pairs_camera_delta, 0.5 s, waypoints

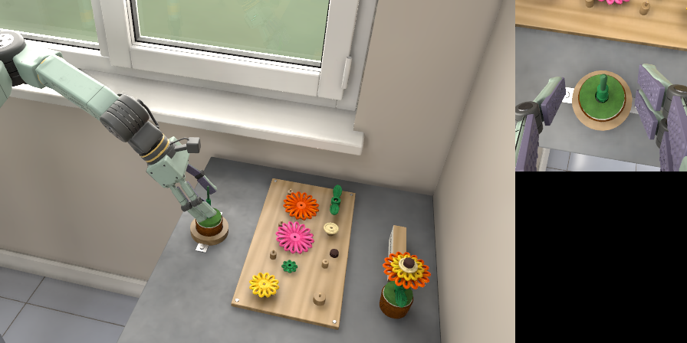R -109 60 1060, 58 66 48, -8 63 -77, 69. Base. Camera 822, 4 -77 -64

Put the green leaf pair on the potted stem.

position x=+51 y=-91 z=-7 rotation rx=+1.9 ry=-16.0 rz=-15.0 grip=-30
